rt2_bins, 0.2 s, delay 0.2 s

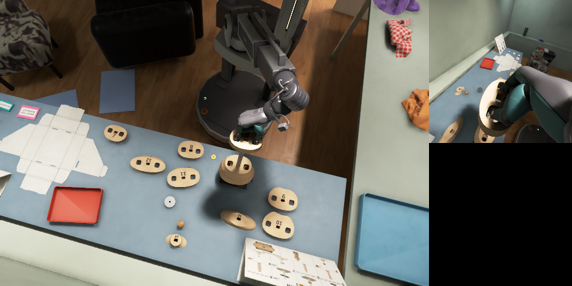R 617 298 1253, 42 13 -90, 29 -96 0, 16, tips 15 19 122, 15 68 123, 7 32 69, -8 29 64, -16 31 56. Base. Camera 971 386 2178, -29 -18 -94, -51 86 0

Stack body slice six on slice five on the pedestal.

0 128 128 124 127 125 123 251 128 128 128 128 128 128 128 128 128 128 128 128 128 128 128 128 128 128
